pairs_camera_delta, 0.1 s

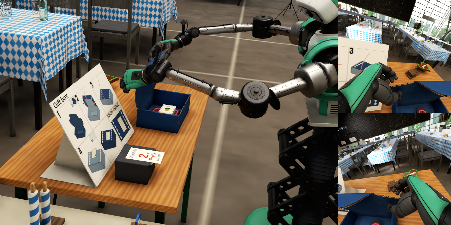R -56 -229 2023, -34 85 -40, -92 -21 33, 32, tips 15 23 125, 21 71 125, 4 70 125, -13 71 122, -27 73 109. L -128 -113 1746, 1 28 96, 100 9 -4, 31, tips 15 -24 124, 21 -71 126, 4 -70 125, -12 -71 122, -27 -73 109. Base. Camera 811, 8 -91 -40

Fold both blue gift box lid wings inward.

R: position x=+0 y=+0 z=+0 grip=-2 thumb thumb_x=+0 thumb_y=+2 thumb_z=+0 index index_x=+0 index_y=-2 index_z=+0 middle middle_x=+0 middle_y=-2 middle_z=+0 ring ring_x=+0 ring_y=-3 ring_z=+0 little little_x=+0 little_y=-2 little_z=+0 | L: position x=+0 y=+0 z=+0 grip=-2 thumb thumb_x=+0 thumb_y=-2 thumb_z=+0 index index_x=+0 index_y=+3 index_z=+0 middle middle_x=+0 middle_y=+2 middle_z=+0 ring ring_x=+0 ring_y=+3 ring_z=+0 little little_x=+0 little_y=+3 little_z=+0
